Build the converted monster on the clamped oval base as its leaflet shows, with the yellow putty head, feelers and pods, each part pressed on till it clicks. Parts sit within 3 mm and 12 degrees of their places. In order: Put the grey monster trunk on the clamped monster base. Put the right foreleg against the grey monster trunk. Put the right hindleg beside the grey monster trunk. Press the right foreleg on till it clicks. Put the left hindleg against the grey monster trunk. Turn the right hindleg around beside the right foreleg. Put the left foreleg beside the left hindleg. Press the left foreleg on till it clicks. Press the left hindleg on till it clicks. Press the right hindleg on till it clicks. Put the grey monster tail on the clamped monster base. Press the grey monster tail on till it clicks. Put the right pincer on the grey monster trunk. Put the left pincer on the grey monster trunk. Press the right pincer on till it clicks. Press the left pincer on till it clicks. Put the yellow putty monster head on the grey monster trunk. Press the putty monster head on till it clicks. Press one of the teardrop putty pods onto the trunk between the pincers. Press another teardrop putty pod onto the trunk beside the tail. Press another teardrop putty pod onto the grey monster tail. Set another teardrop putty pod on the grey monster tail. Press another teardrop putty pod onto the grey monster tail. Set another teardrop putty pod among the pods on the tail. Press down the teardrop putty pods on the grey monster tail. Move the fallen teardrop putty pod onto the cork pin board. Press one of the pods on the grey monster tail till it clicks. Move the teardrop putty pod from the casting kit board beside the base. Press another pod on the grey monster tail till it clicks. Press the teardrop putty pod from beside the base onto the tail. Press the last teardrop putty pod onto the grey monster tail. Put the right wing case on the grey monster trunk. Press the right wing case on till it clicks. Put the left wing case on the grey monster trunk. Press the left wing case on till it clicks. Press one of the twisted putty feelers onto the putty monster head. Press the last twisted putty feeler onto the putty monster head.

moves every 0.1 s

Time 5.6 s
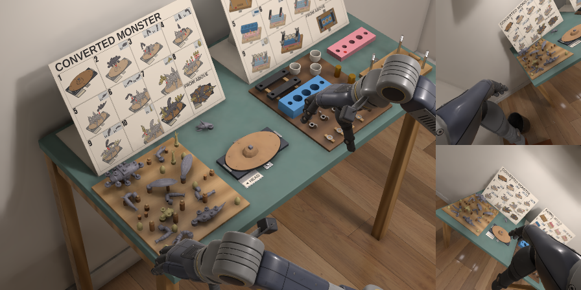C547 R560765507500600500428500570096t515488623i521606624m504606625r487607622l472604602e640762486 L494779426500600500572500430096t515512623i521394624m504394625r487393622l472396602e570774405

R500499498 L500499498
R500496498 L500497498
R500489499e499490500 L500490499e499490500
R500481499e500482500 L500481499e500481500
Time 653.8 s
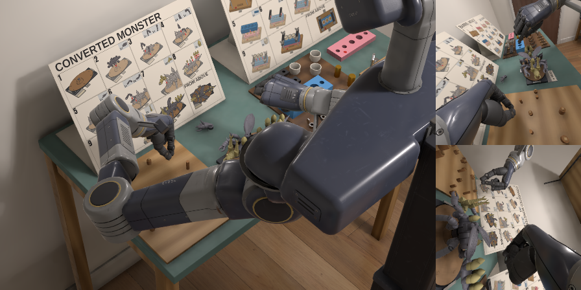C547 R532804572471569566408461500000t521544580i517547624m506544575r490540566l478539560e649784529 L475815537523597489456500410000t516462624i517448626m506456570r490459562l478460556e459753446

R526485511486499493500e522459546 L501491500t499523500i498474500m500500504l501501503
R531488513483498492500e526441551 L501492500r500500502l500500502
R533491514482497491500e524430546 L501494499r500500502
R532493513482498491500e520428535 L501494499t500503500l500500501
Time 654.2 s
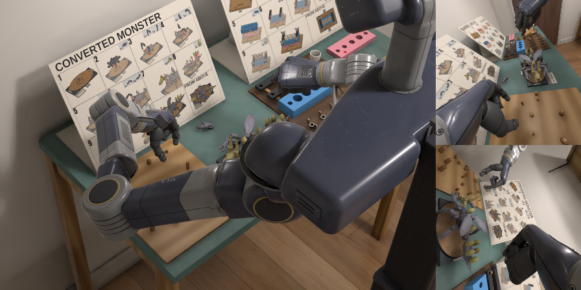C547 R545800577479585547404474505000t521544580i517547624m506544575r490540566l478539560e659760549 L475812538523597489456500410029t515484624i515423626m506456574r490459565l479461559e458752445

R527494511485498492500e513437523 L500495499r500501501
R522496508488498494500 L500496498
R519497506488499495500 L500497498t500499500
R520497507488499494500e495436515 L500496499e500500500
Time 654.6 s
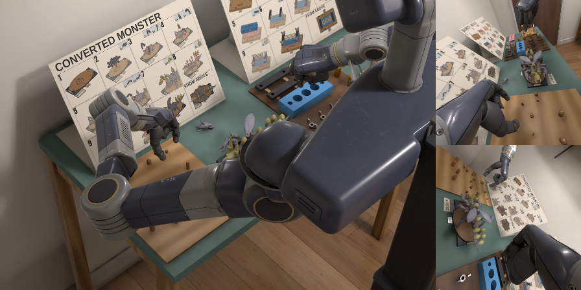C547 R556798581487595529401485506000t521544580i517547624m506544575r490540566l478539560e663733557 L475811537523597489456500410030t515484624i515422626m506456574r490460566l479461560e458751445

R520496509489499495500e493445509 L500496499i500501500e499497501
R522496511489500495500e498469500 L500495499e498495501
R523496510487499494500 L501494499
R522495508487498495500 L502494499
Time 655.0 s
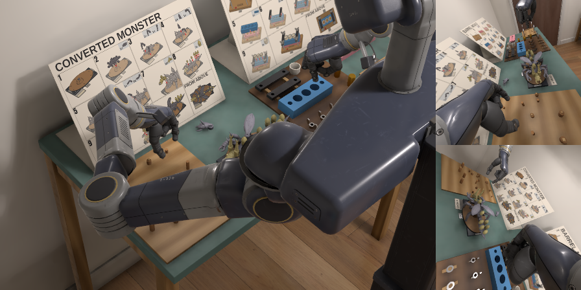C547 R565797586496599512400495507000t521544580i517547624m506544575r490540566l478539560e663719557 L475809538523597489456500410029t515484624i515423626m506456574r490460566l479461560e457750445

R518496506489498496500
R513498504492499497500
R506498501
R501499499499500499500
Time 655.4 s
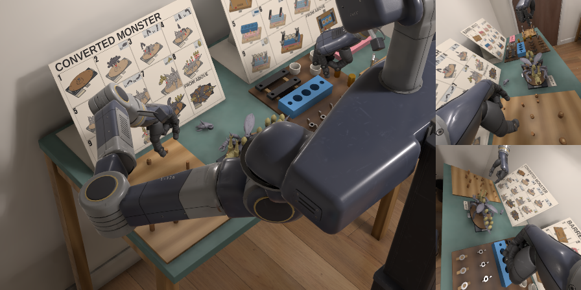C547 R571796587499600500400499505000t521544580i517547624m506544575r490540566l478539560e664722556 L475808538523597489456500410029t515484624i515423626m506456574r490460566l479461560e457749445

hold
hold
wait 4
Rt500500501i500502501
Rt500502508i499513503m500500506r500500502
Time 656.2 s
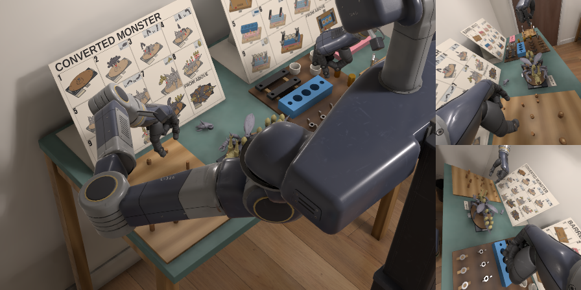C547 R571796587500600500400500505000t521544580i517547624m506544575r490540566l478539560e664721556 L475808538523597489456500410029t515484624i515423626m506456574r490460566l479461560e457749445

Rt498490532i499531505m499504525r500499518l501498508
Rt495464542i501543502m498528544r498514543l500504531
Rt495446532i503540499m498552542r497546552l496532547
Rt497458513i504530495m499552524r497560536l496566532
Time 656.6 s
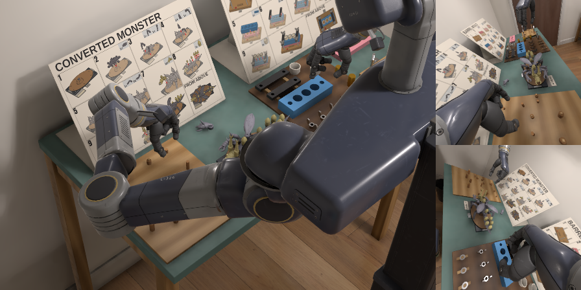C547 R571796587500600500400500505050t517513624i518589628m504569619r488553610l477543593e664722556 L475808538523597489456500410029t515484624i515423626m506456574r490460566l479461560e457749445

Rt499476499i503516496m500537506r500547513l496556512
Rt499490498m500517500r501526500l496531496
Rr500513498l499509496
Rl499505498
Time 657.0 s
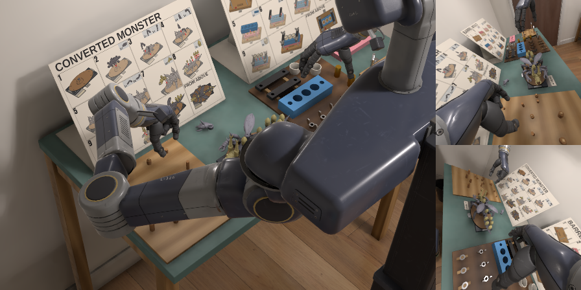C547 R571796587500600500400500505096t515488623i521605624m504606626r488604622l473600604e664722556 L475808538523597489456500410029t515484624i515423626m506456574r490460566l479461560e457749445

hold
Rl500502499
Rl500501499
hold
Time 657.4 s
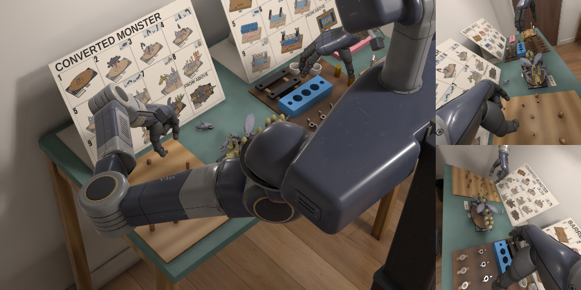C547 R571796587500600500400500505096t515488623i521605624m504606626r487607622l472603603e664722556 L475808538523597489456500410029t515484624i515423626m506456574r490460566l479461560e457749445

hold
Rl500501500
hold
hold
hold
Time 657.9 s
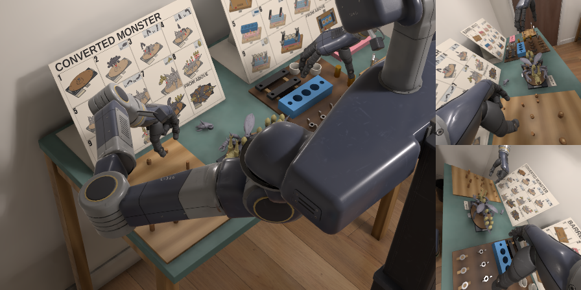C547 R571796587500600500400500505096t515488623i521605624m504606626r487607622l472605602e664722556 L475808538523597489456500410029t515484624i515423626m506456574r490460566l479461560e457749445

hold
hold
hold
hold
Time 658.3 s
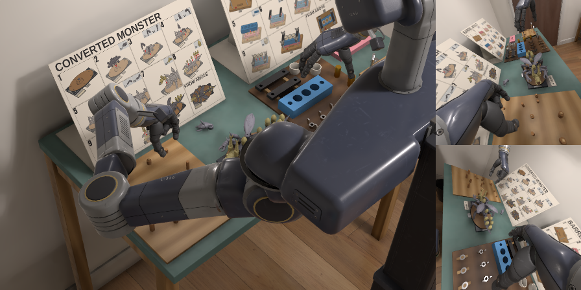C547 R571796587500600500400500505096t515488623i521605624m504606626r487607622l472605602e664722556 L475808538523597489456500410029t515484624i515423626m506456574r490460566l479461560e457749445

hold
hold
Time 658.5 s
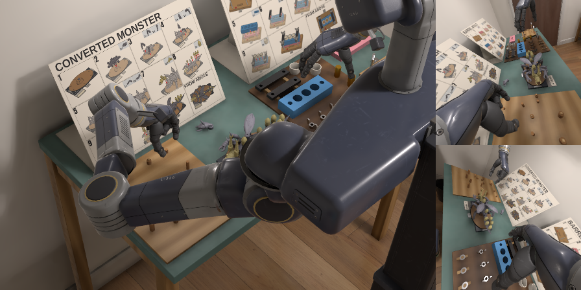C547 R571796587500600500400500505096t515488623i521605624m504606626r487607622l472605602e664722556 L475808538523597489456500410029t515484624i515423626m506456574r490460566l479461560e457749445

hold
hold
hold
hold
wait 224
done
